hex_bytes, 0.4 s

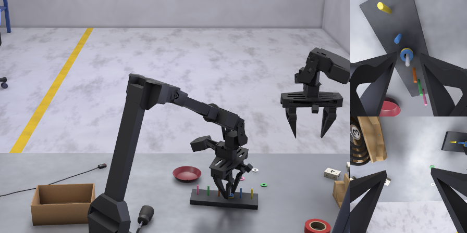R 348 585 1268, 1 100 0, -100 1 0, 66. L 145 750 1246, -1 100 0, -53 -1 -85, 34. Camera 782, 0 39 92, 100 0 0

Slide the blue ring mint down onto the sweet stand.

8008008008008008000008137C05878378047FD7D1
